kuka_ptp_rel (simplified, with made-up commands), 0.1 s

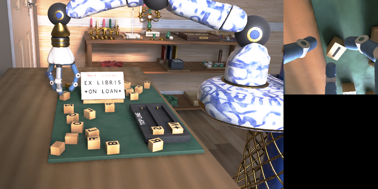R joints 22 67 28 47 -27 71 -142, 682 -125 48, 0 0 -100, -78 62 0, 46, tips 0 -31 146, 27 15 147, -26 16 147. Torso joints 469. Base. Camera 624 927 377, -20 -93 -32, -98 20 5

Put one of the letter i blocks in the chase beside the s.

PTP_REL {A1 0.05, A2 0.08, A3 -0.04, A4 0.20, A5 -0.02, A6 -0.28, A7 0.02}
GRIP(27.8)
SET_thumb({thumb_x 0.0, thumb_y 5.2, thumb_z 0.0})
SET_index({index_x -4.2, index_y -2.1, index_z 0.0})
SET_middle({middle_x 3.7, middle_y -2.2, middle_z 0.0})
